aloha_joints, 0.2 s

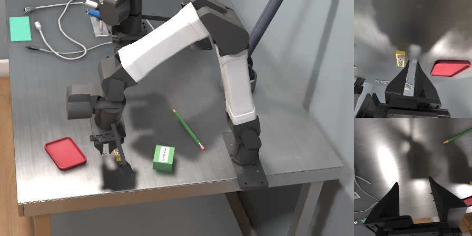R joints 50 29 73 80 89 47, 269 1 102, -3 0 -100, -5 100 0, 75. L joints -3 17 110 51 60 -86, 395 269 16, 6 -50 -86, 99 12 0, 18. Camera 492 1324 939, -19 -77 -61, -98 17 9
[-0.049, 0.289, 1.923, 0.892, 1.046, -1.494, 0.24, 0.869, 0.505, 1.268, 1.388, 1.552, 0.819, 1.00]

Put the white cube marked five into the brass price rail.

[-0.049, 0.293, 1.923, 0.892, 1.046, -1.494, 0.24, 0.869, 0.505, 1.268, 1.388, 1.552, 0.819, 1.00]
